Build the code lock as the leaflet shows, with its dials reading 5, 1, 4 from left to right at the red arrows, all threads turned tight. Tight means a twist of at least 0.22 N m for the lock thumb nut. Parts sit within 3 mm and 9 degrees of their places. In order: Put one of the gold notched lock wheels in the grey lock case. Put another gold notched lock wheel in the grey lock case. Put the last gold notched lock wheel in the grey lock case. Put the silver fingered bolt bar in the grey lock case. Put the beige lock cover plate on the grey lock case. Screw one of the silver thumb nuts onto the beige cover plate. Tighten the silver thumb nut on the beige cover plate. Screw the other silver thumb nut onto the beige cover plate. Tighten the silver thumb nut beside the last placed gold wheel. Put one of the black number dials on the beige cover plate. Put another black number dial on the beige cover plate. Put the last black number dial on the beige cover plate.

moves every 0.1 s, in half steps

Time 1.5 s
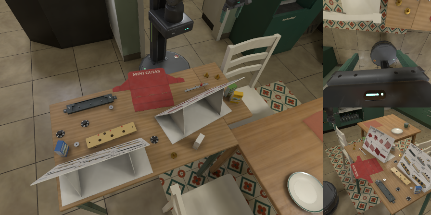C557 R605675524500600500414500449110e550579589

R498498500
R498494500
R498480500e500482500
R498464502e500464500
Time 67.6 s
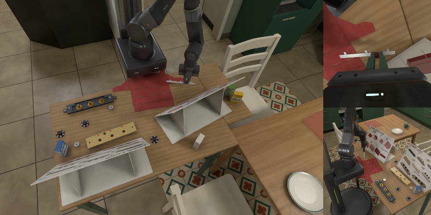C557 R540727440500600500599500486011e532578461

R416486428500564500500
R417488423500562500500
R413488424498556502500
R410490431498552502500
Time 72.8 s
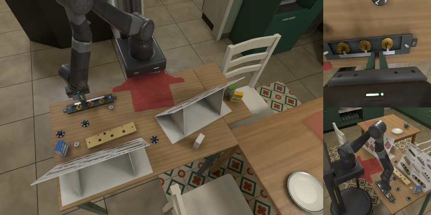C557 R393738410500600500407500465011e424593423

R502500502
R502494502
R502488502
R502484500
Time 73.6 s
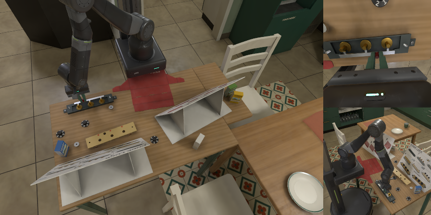C557 R393736410500600500407500464011e425591424

R501504504
R501508504
R502508502
R500506502
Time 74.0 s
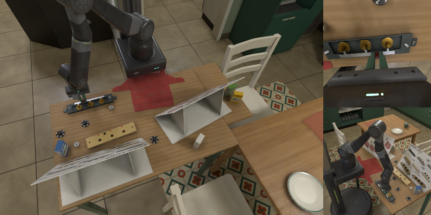C557 R393738410500600500406500465011e424593423

R500504500
R502504502
hold
R502504502
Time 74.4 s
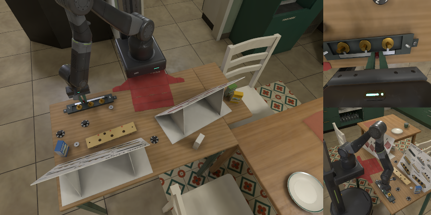C557 R393739410500600500407500465011e424594422

hold
R500502502
hold
hold
R500502502500500500513
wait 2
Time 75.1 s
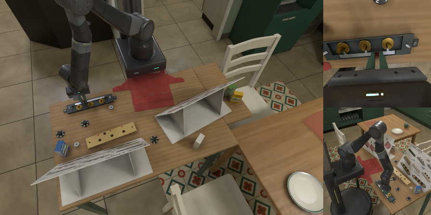C557 R393739410500600500407500464011e424594422

hold
hold
R502500500
hold
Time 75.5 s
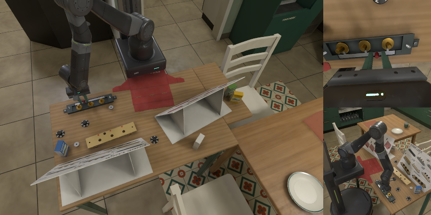C557 R393740410500600500406500465024e424594422

hold
hold
R502480502
R504460499500496500500
R520446484500482500500
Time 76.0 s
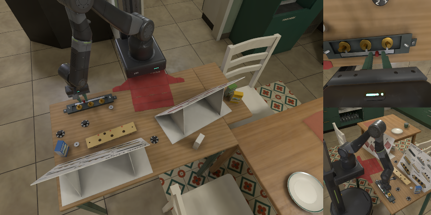C557 R393737410500600500407500464024e426591424

R536444463500466500540
R557460441500446500540
R570482425500430500540
R579496417500424500540
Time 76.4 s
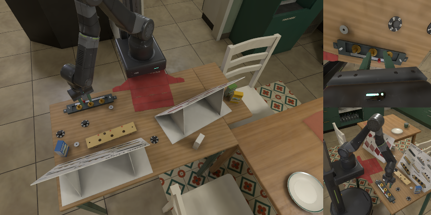C557 R402728401500600500422500437034e437586423

R579498419500424500531
R579502419500422498500
R579508419500422498500
R577512419500424498500
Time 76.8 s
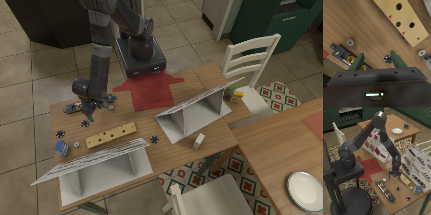C557 R421729380500600501476501403076e450589414

R577514419498426500500
R572516426498430500500
R565514433498436498500
R548510451500452498500
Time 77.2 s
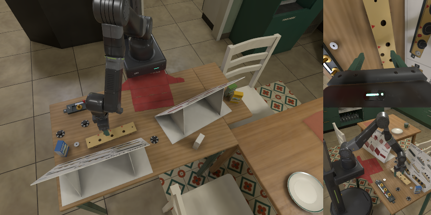C557 R434732366499600501522501403076e460594406

R531506470500470500500
R514502487498486500500
R506500497
hold
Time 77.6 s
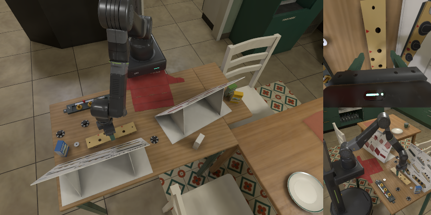C557 R440733359499600500541500409076e463596404

R500498502
hold
hold
R501498504
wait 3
R500514502
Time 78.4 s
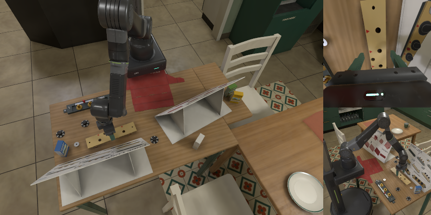C557 R440733359500600500541500409076e463596404

R500530500
R500534500
R500526502
R501514504
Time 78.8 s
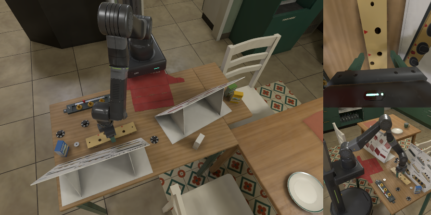C557 R440740359500600500541500409076e462601400

R500504502
hold
R500498502500500500460
R500498502500500500460
R500498502500500500460
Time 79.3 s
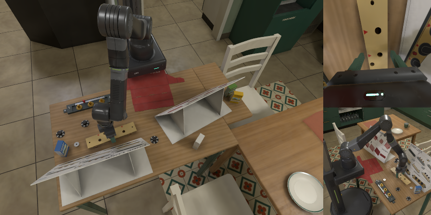C557 R440740359500600500541500409076e462601400

hold
R502498502500500500460
R502498502500500500490
R502496502500500500490
R500482502500500500490
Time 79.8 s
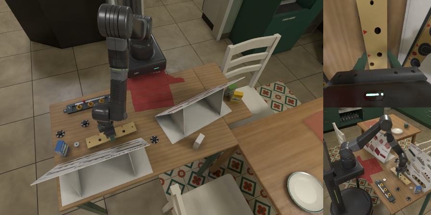C557 R440740359500600500541500409058e462601400

R500466502
R500458502
R503462504
R502476502
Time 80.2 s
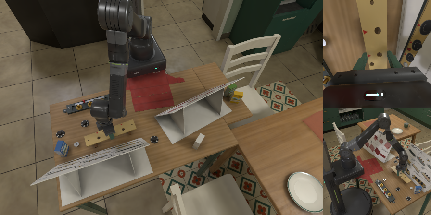C557 R440733359500600500541500409058e463596404

R500490502
hold
hold
R491494516
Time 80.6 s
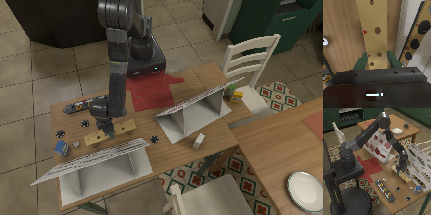C557 R440732359500600500541501409058e463596404

R477490532
R461486556500502500500
R448484572
R438482582500502500500
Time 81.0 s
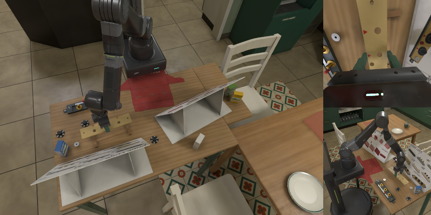C557 R434731367500600500540500408058e457591409

R434482587500504500500
R433484591
R433490591500502500500
R433494591500502500500
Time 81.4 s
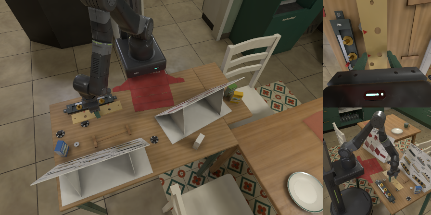C557 R418728388500600500538500408058e447586418

R435500589500504502500
R438506584
R446512573
R466520547500502500500
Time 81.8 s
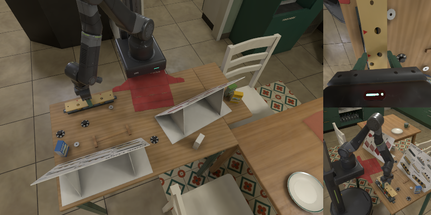C557 R404729406500600500537500407058e435585425

R486526523
R497518507
hold
hold
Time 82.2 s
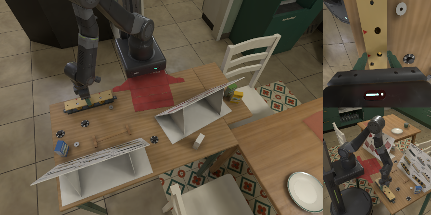C557 R402733409500600500536500407058e432588423

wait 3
R502498500
hold
R502498500
hold
hold
R502500502
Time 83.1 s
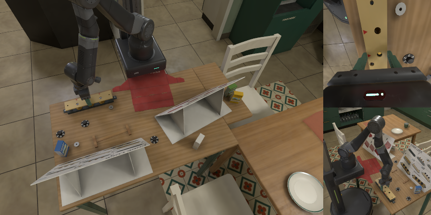C557 R402733408500600500536500407058e432588423

R502502502
R502506502
R502510500
R500514500
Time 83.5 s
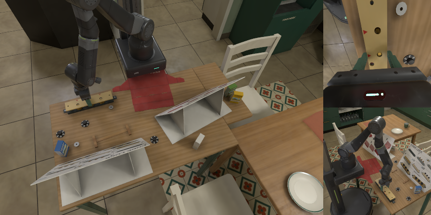C557 R402735408500600500536500407058e431589422

R500518502
R502518502
R502516502
R502510502
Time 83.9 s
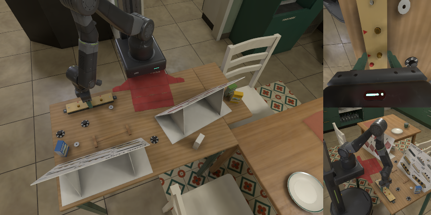C557 R402739408500600500536500407058e430593419

hold
hold
R500502502500500500510
hold
hold
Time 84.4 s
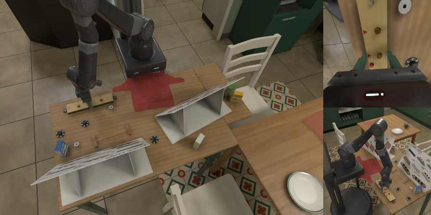C557 R402739408500600500536500407064e429593419

hold
hold
hold
R502480502
R506462501
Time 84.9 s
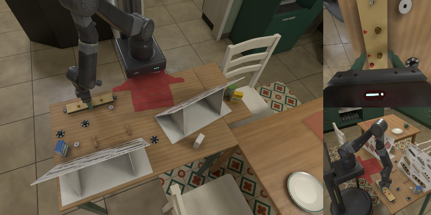C557 R402739408500600500536500407068e430592420

R526450497500496500500
R549450491500492500474
R579472486500486500500
R598500482500484500500
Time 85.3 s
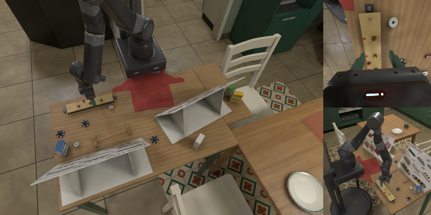C557 R412730406500600500541500409068e440584423

R600514482500484500500
R591512486500486500500
R567508490500488498500
R544506494500492498500
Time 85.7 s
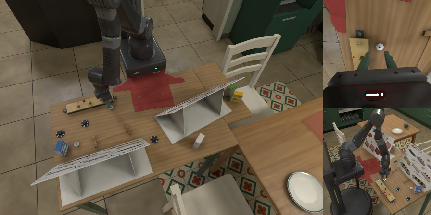C557 R431732403499600500551501414042e453585417

R520502498
R508500501
hold
hold
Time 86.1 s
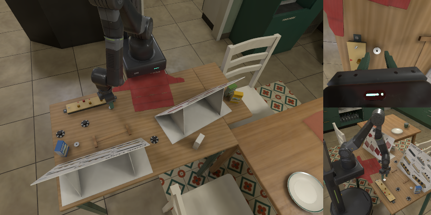C557 R433733402500600500552500414042e454585416

R500510502
R498522502
R498532500
R500536500
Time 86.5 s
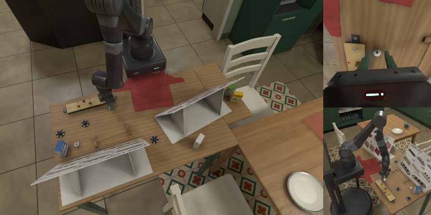C557 R433738402500600500552500414042e453589413

R500530502
R500520502
R500510502
hold
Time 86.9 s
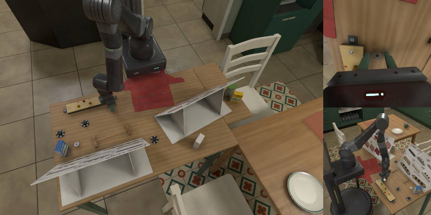C557 R433742402500600500552500414042e452593409

hold
R502498502500500500460
R502498502500500500460
R500498502500500500460
R500498502500500500471
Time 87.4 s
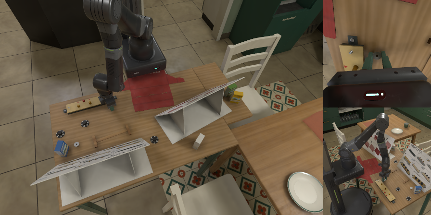C557 R433742402500600500552500414024e452593409

hold
hold
R500496502
R500488502
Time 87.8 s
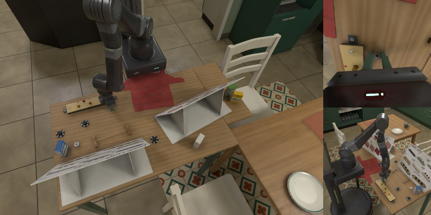C557 R433742402500600500552500414023e452593409

R503478504
R503466504
R502460502
R500466502
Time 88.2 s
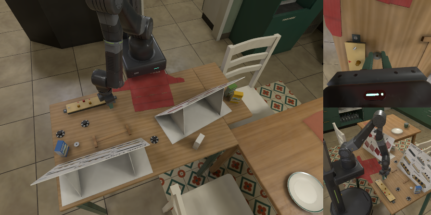C557 R433735402500600500552500414023e453587414

R500476502
R500488502
hold
hold
R499496508498496500500
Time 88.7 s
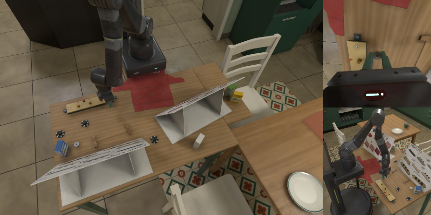C557 R433733402500600501552500414023e454585417

R497494519498490500500
R495492529500480500500
R493490538500474502500
R492488546500468502500
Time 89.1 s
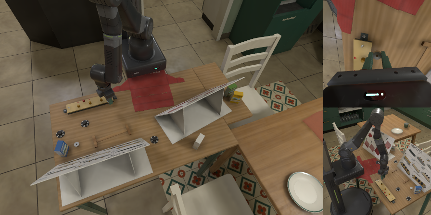C557 R432731407500600500563500422023e453583419

R492490548500466500500
R492496546500468500500
R493504540500472500500
R495514527500482500500
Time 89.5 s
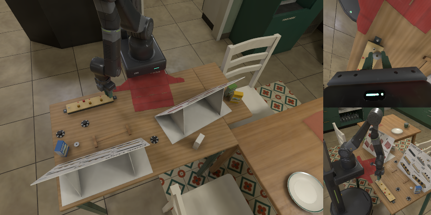C557 R430731417500600500579500439023e449582422

R499520514502492500500
R501514506
hold
hold
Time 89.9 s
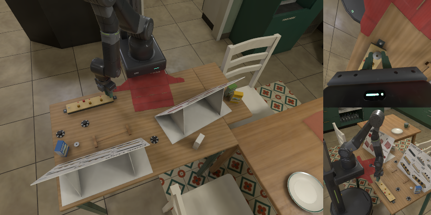C557 R429734418500600501581500442023e448584420

R500502502
R500504500
R500508500
R500510502
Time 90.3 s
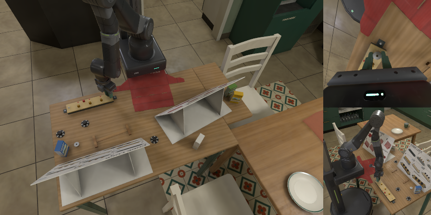C557 R429734418500600501581500442023e447585419

R500510502498500500500
R502508502
hold
hold
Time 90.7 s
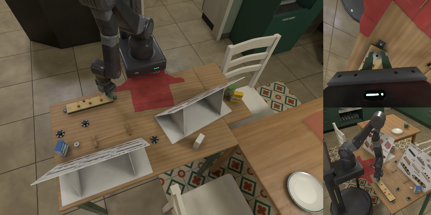C557 R429736419500600500581500442023e446587417

R500502500500546500500
R500502500500592500500
R500502500500612500500
R502502500500614500500
